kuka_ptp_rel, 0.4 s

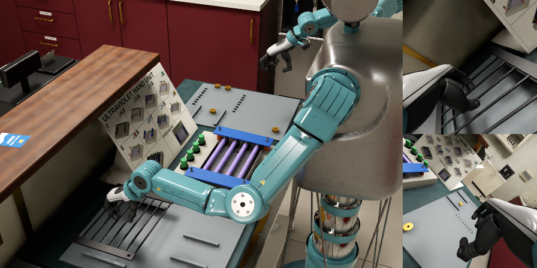R joints 91 107 -108 125 68 -35 16, 345 -440 203, 0 0 -100, 98 17 0, 34, tips 15 13 110, 15 81 111, 6 43 74. L joints 31 31 -17 74 31 -56 7, 573 359 69, 0 0 -100, -100 1 0, 26, tips 15 -27 124, 23 -68 125, 7 -68 125. Torso joints 359. Base. Camera -57 1240 1070, 33 -76 -56, -92 -38 -2

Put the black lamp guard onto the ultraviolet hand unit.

R: PTP_REL {A1 -0.01, A2 0.03, A3 0.00, A4 -0.02, A5 0.05, A6 0.03, A7 -0.06}
R: GRIP(34.2)
L: PTP_REL {A1 0.44, A2 2.49, A3 1.17, A4 14.58, A5 -0.49, A6 -13.09, A7 6.44}
L: GRIP(11.5)
L: SET_thumb({thumb_x -1.0, thumb_y 4.2, thumb_z 2.0})
L: SET_index({index_x 0.2, index_y -2.0, index_z 1.0})
L: SET_middle({middle_x -0.4, middle_y -2.1, middle_z 1.4})
